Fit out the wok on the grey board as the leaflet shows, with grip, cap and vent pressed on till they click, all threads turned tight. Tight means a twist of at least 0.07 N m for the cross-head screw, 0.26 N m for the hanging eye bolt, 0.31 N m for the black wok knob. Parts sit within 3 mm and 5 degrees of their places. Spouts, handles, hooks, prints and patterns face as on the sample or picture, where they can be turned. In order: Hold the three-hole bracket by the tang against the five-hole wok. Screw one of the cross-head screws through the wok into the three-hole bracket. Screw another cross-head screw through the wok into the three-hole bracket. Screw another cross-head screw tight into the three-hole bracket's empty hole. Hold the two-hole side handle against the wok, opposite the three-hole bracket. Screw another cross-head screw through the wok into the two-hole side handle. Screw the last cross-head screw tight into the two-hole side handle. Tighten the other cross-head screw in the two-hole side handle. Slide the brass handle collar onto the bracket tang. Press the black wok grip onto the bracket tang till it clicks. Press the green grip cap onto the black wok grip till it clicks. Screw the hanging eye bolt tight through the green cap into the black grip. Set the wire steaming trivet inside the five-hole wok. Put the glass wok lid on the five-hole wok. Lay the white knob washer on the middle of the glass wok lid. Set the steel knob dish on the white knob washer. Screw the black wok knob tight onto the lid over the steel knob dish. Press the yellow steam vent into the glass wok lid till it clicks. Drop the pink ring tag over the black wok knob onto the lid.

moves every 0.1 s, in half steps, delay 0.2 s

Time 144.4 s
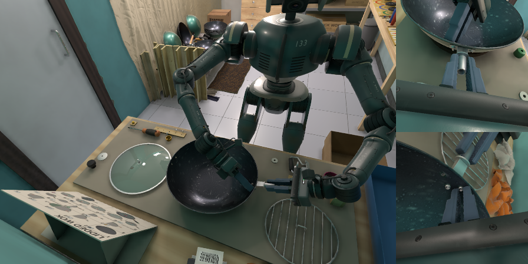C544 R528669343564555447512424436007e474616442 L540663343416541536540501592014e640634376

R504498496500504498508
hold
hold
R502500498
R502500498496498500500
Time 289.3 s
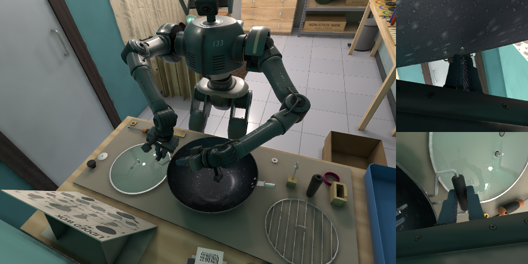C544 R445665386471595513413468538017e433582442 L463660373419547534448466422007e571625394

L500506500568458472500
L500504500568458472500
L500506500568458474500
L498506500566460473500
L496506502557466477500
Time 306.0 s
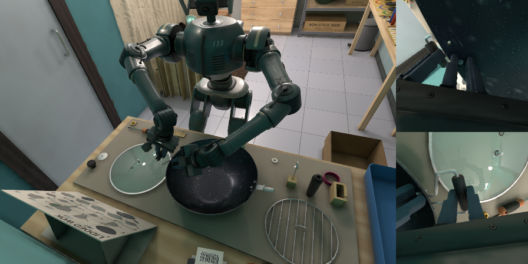C544 R445665386471595513413468538017e429586442 L457666376426557535510560421011e561611390

L502506502496504502497
L500506502475516507500
L500508500452528514500
L500508498429542522500
L500508496415550524500
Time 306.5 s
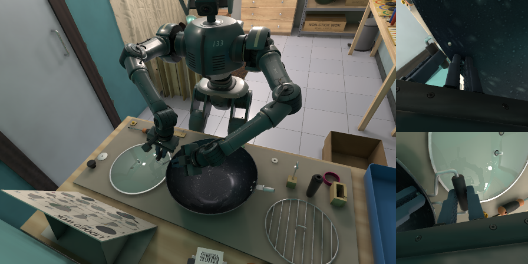C544 R445666386470595513413468538017e429586442 L457666376426558533505555416007e562611390

L499508494406554525500
L499506494404554527500
L499506492404554527500
L499506494404554527500
L497506494402554527500
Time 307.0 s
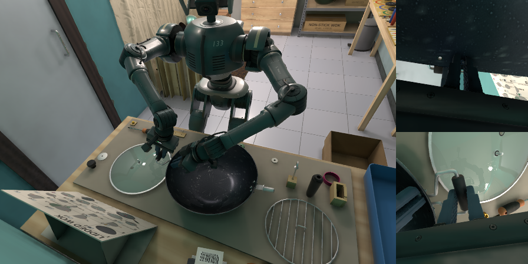C544 R445666386470595512413468538017e429586442 L457666375423560520463482409007e567613390

L496504496404552527500
L495502495404552529500
L493502495402552529500
L492500497402552529500
L492498499404552529500
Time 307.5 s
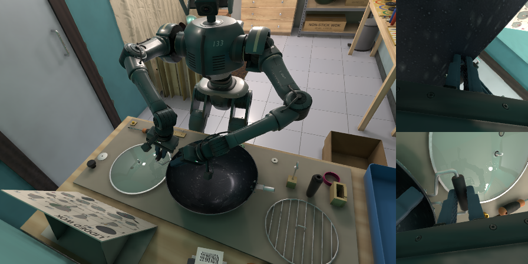C544 R445665386471595512413468538017e429586442 L456666374415551511448418477007e573623393

L492496501406552529500
L492496503406550529500
L491496505406552531500
L491496505406552531500
L491496507404552531500
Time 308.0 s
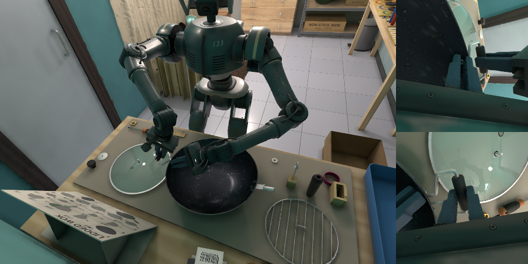C544 R445665386470595512413468538017e429586442 L456665374408538514481428567007e574638400

L491496507404552531500
L493498509404552531500
L493498509404552531500
L493500509404552531500
L493500509406552531500
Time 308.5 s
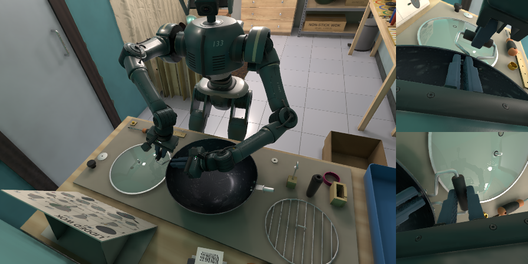C544 R445665386471595512413468537017e429586442 L457665375410531529532502595007e567646403

L495500507406554531500
L497500508406556531500
L497502508406556531500
L497504508410554530500
L497506506421548525500
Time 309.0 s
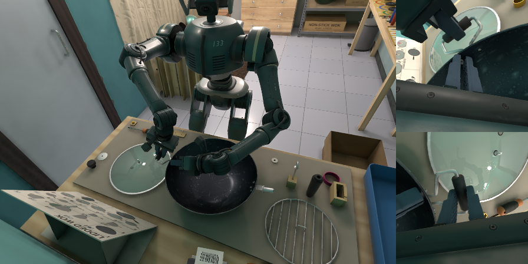C544 R445665387470595513413468537017e429586442 L457665376417539540554576537007e561646402

L497506506435540521500
L497504506462524512500
L497504506486510502500
L497504506496504500500
hold
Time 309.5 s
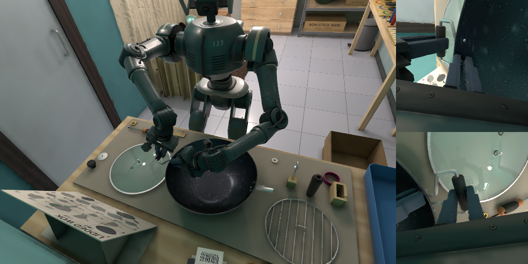C544 R445665387471595513413468537017e429586442 L457666376423549540538587467007e558644401

hold
L497504506500502498508
hold
hold
hold
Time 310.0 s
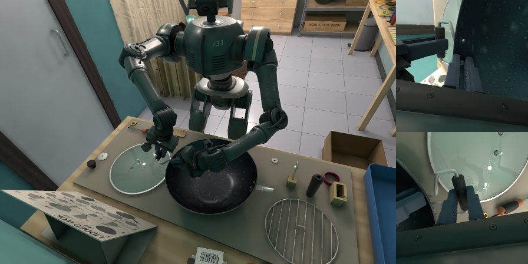C544 R445665387471595513413468537017e429586442 L457666377423549541537586465013e558644401

L500502502504498498500
L500500502523486493500
L500500502548472486500
L498498504571460478500
L498498502586452474500
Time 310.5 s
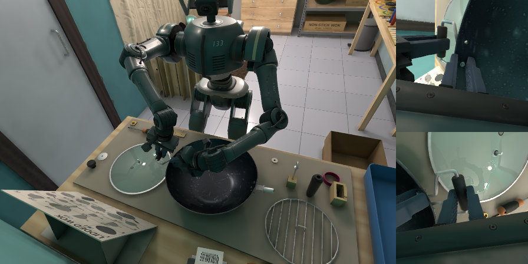C544 R445665386470595513413468537017e429586442 L457666377422548541542588478015e558644401

L496496502590450472500
L496498498592448471500e522506505
L496500496592448471500
L497504494592446471500
L497508492590446470500
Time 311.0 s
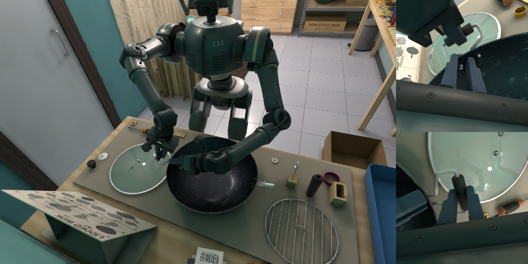C544 R445666386470595513413467538017e429586442 L456664377414535538552559562015e562646402

L497510492590446468500
L497512492592448469500
L499512494592448469500
L499514494592448469500
L500512496592448471500e522460482
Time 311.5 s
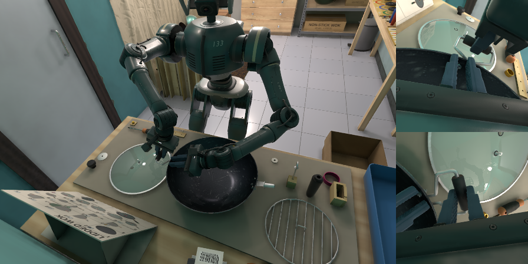C544 R445666386470595513413467538017e429586442 L456663375408531523517478596015e569646403

L498506496592446471500
L496502496590446470500
L498504496590448472500
L502506496592446473500
L502508498592446471500
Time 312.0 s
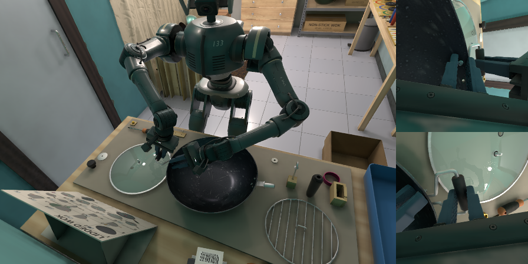C544 R444665386470595513413467538017e429586442 L456665374410541510467416543015e575635398

L504508498590448470500
L504506502592448471500
L504506502592448471500
L502502504592448473500
L502504502590446472500
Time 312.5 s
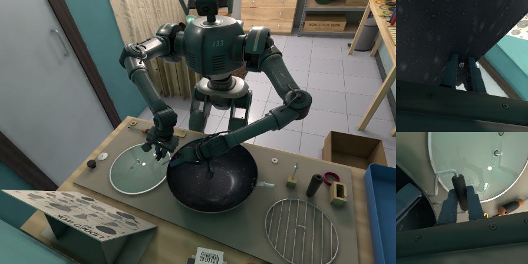C544 R445665386470595513413468538017e429586442 L457667374418556511447431451015e572620393

L502504502590446470500
L502504502592448471500
L500504504592448471500
L500504504590448472500
L500504504577454475500
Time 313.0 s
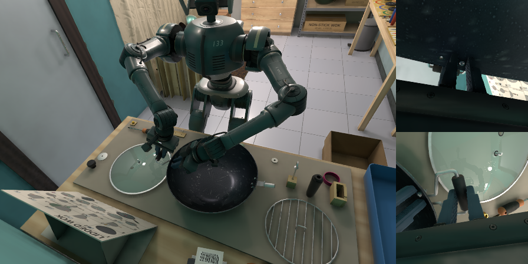C544 R445666386470595513413468538017e429586442 L457667376425561525476509403015e566613390

L498500504563464479500
L498500504538480488500
hold
hold
hold
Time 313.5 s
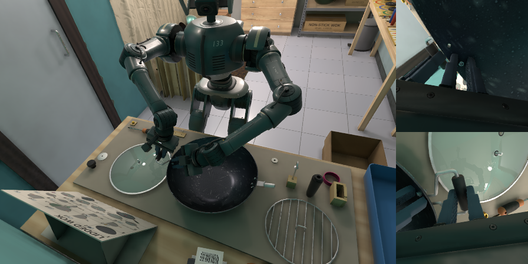C544 R445665386470595513413468538017e429586442 L457667376426557534510560421015e562612390

L500502502500502500496
L502504504
L500502504500500500497
L500502502496502502500
L500504500475514507497
L500504498452528514500
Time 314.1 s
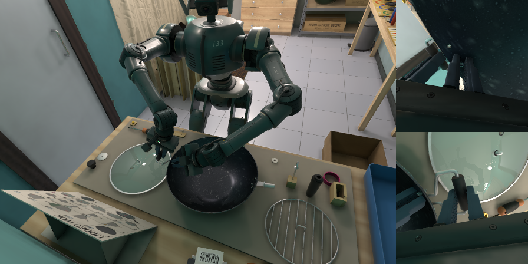C544 R445665386470595513413468538017e429586442 L457667377426557534510560421008e562612390

L498504498429542520500
L498504496415550524500
L496504496408552527500
L496504496408554529500
L496502496406554527500
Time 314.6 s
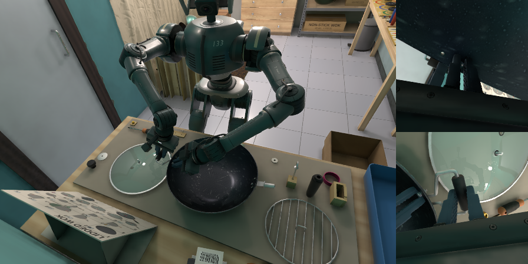C544 R445666386471595513413468537017e429586442 L457667376425561525480516403007e565612390

L494502497406554527500
L494500497406554527500
L494500499406554527500
L494500501406554527500
L494498501406554527500
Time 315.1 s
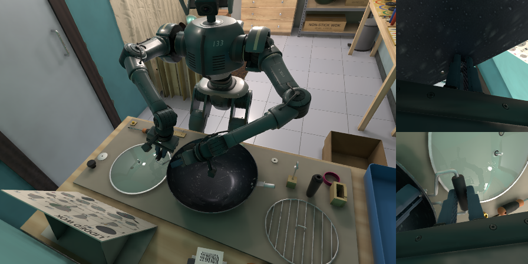C544 R445666386470595513413468537017e429586442 L457667374418556512448436443007e571619392

L494498503406552527500
L493498505406552527500
L493498507408554527500
L495500507408554527500
L495500509406552527500
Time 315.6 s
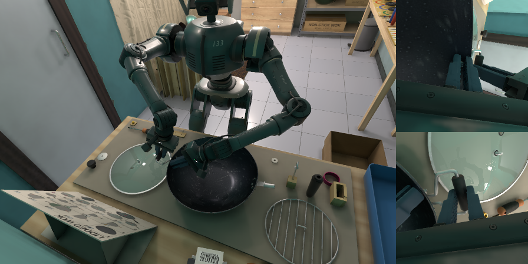C544 R445666386470595513413468537017e429586442 L456665374410542509463414535007e575633397

L495500509406552527500
L495502509408554527500
L495502509408554527500
L497504510406552529500
L497504510406552529500
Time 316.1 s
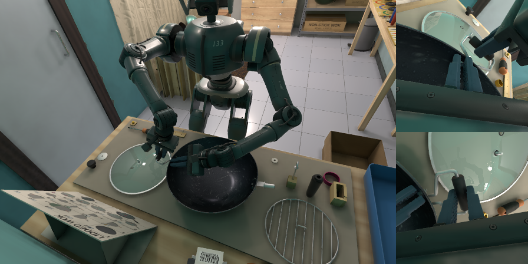C544 R445666386470595513413468537017e429586442 L456664375408532522512469594007e571645403

L497506510406554529500
L497506508406554529500
L497506506406554529500
L497508506406554529500
L498508504406554529500
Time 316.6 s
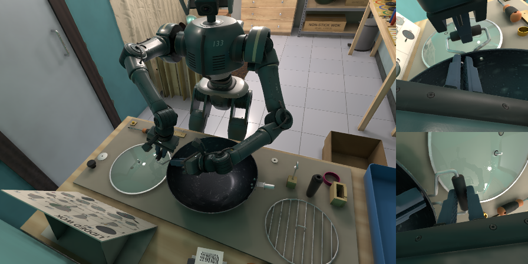C544 R445665387470595513413467537017e429586442 L457665377413534537550553569007e563647403

L498508504408552527500
L498506504419546525500
L498506502435538519500
L498506504462522512500
L496504504485508504500
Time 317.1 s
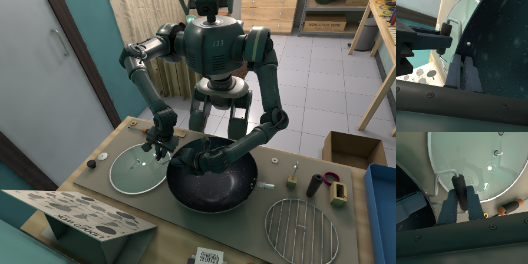C544 R445665387470595513413468537017e429586442 L457666377422547541544588484007e559645401

hold
hold
L496502504500502500511
hold
hold
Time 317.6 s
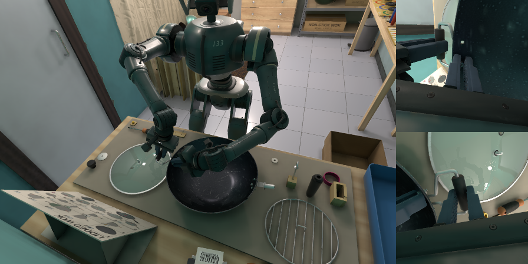C544 R445666386471595513413468537017e429586442 L457666377423549540537586466007e559644401

L498504502
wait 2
L504500500
L514490498
L523482493
L527476489
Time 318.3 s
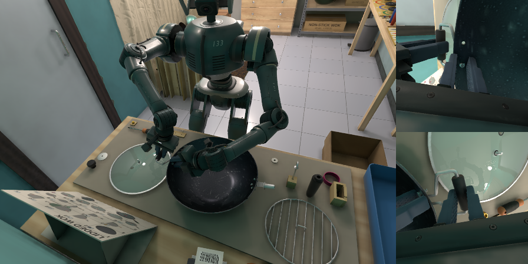C544 R445665386470595513413468538017e429586442 L458666377423549541537586465018e559644401

L521482492
L510490497
L502498498
hold
hold
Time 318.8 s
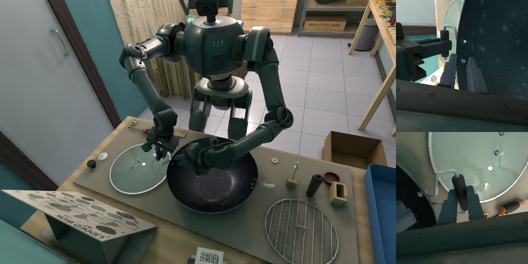C544 R445665386471595513413468538017e429586442 L462662376423549541537586465018e563643400

L506490519496500498504
L511480542493502495500
L518470567491504493500
L520464583489506493500
L523462593485506490500
L523462597483508490500
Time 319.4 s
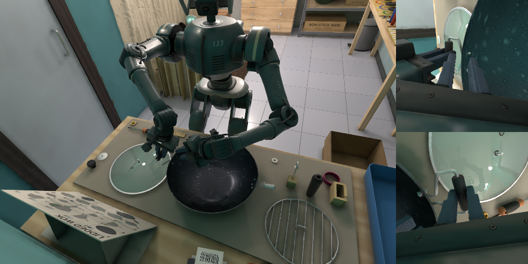C544 R445665386471595513413468538017e429586442 L464658384425554540539583461022e569642401

L521464599481510488500e525472491
L521472599478512485500e508466485
L518482601474516481500
L516492603470518478500
L509508594469522474500
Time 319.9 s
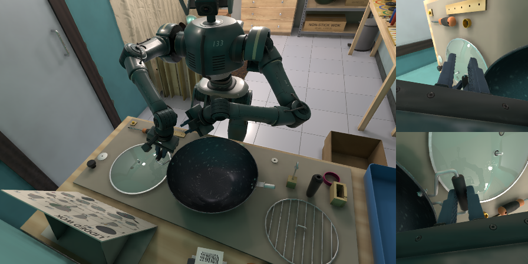C544 R445665386471595513413468538017e429586442 L470649410435568534544571444022e577636399

L507524579467526470500
L503540559468528468500
L500552538468528468500
L496564520470528468500
L493570509472530466500
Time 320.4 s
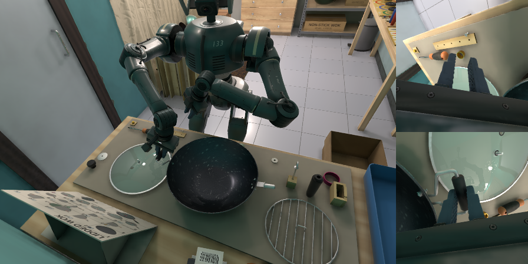C544 R445665386471595513413468538017e429586442 L472653432460589522543539419022e560629394

L488574503474530465500
L481574504478530465500
L469558510485522476500
L458536517491512487500
L460520517
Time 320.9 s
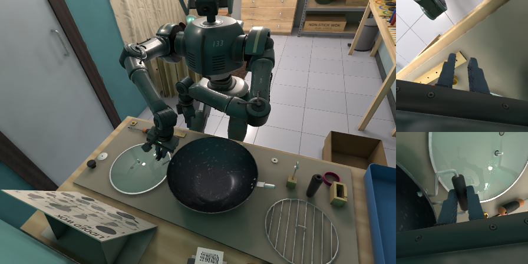C544 R445665386471595513413468538017e429586442 L469672436494600504526505403022e537627396

L470510513
L485504506
hold
hold
hold
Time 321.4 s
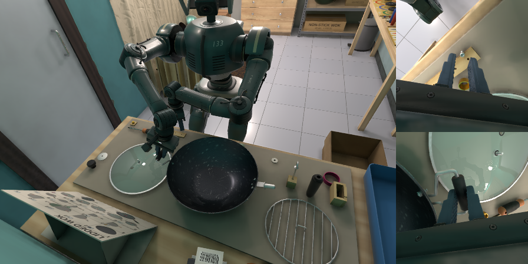C544 R445665386471595513413468538017e429586442 L461678439500600500521500402022e525627400

L500504500500476500500
L502508500498454500500
L502512500498444502500
L502514500500448502500e507526507
L502516500500466500500
L502516500
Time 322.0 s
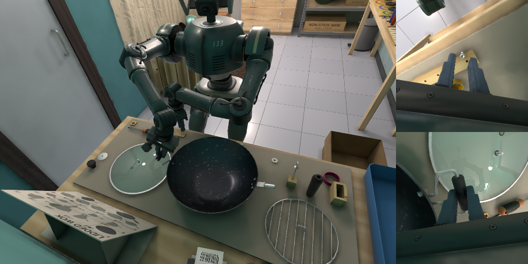C544 R445665386471595513413468538017e429586442 L461679439500600499546500411022e526629401

L500514500
L500510500
L500506500
hold
hold
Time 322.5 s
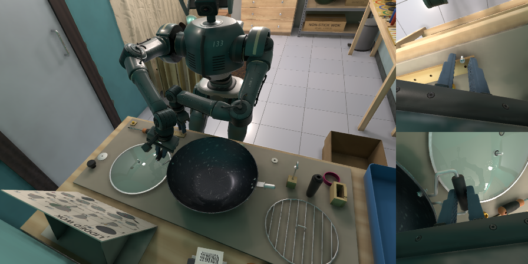C544 R445665386471595513413468538017e429586442 L461683439500600500559500419022e527633402

hold
L502498500
L502496500
L502496500
hold
hold
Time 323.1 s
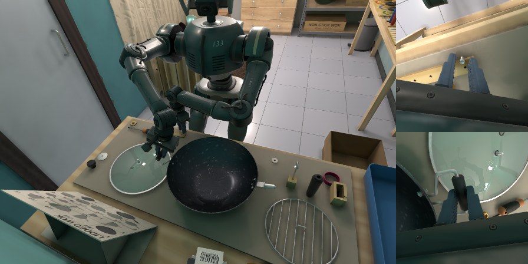C544 R445665386471595513413468538017e429586442 L462683439500600500559500419022e527633402

L500500500500500502496
hold
L500500500500500500496
L500500498500500500496
L500500500500500500496
L500500500500500500496
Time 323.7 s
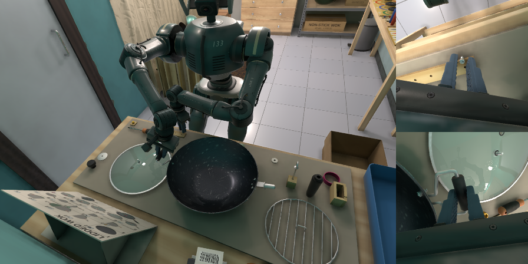C544 R445665386471595513413468538017e429586442 L462683439499600500559500419016e527633402

L500500500500500500497
L502500500500500500497
hold
hold
hold
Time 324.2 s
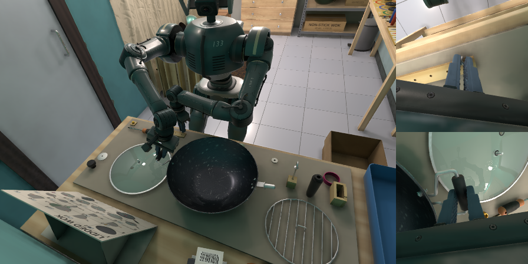C544 R445665386471595513413468538017e429586442 L462683439499600500559500419007e527633402

hold
L500486500500498500500
L500472500502492502500
L502462500505468507500
L508460501509442511500
L510464501512424516500
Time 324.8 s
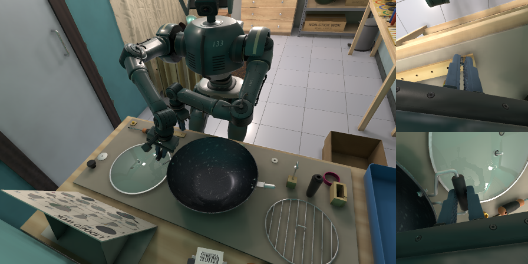C544 R445665386471595513413468538017e429586442 L462679439498600500563501422007e527632401

L510470501514416516500e540530499
L510472501518412514500e542536503
L512472501523412513500e540534505
L512474501525414511500e539532507
L510474501529414509500e537534510
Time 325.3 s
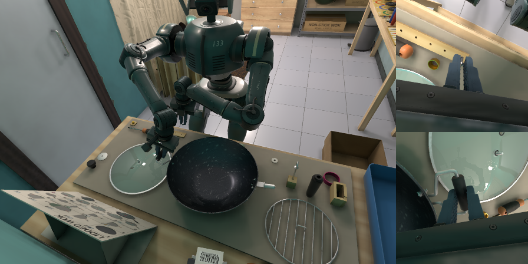C544 R445665386471595513413468538017e429586442 L464670439482598508597519485007e536637400

L510474501534416506500
L512474501540418505500
L512474497542420503500
L511476491542422501500
L512478485544422501500e540534523
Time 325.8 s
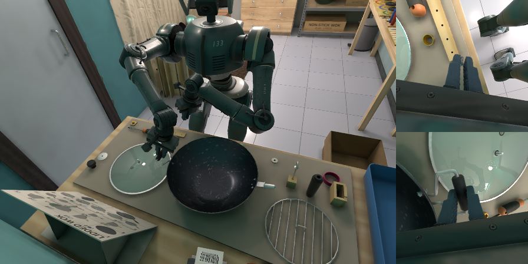C544 R445665386471595513413468538017e429586442 L467662439466592518577516562007e546646403

L512478481544422499500e541536525
L513482473546422499500e541532527
L512484465546424499500e543530525
L513488455551426498500
L513490445553428498500
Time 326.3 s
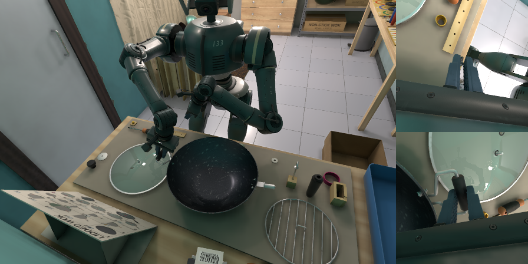C544 R445665386471595513413468538017e429586442 L471657434450583525516480597007e557654409

L514494433557430495500
L513498427561434493500
L509500421565438494500
L506500416567440494500
L500500411567442492500e495510511
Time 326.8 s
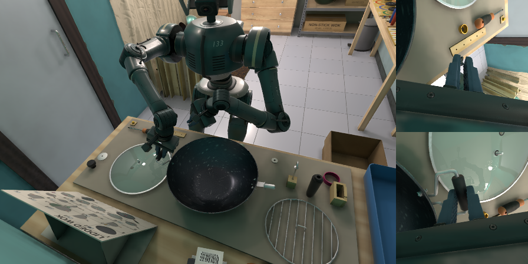C544 R445665386471595513413468538017e429586442 L474655417435570529459436565007e568660415

L497500407568442490500
L493502403570446490500
L490506400570450490500
L480514415563458491500
L471522438553468492500
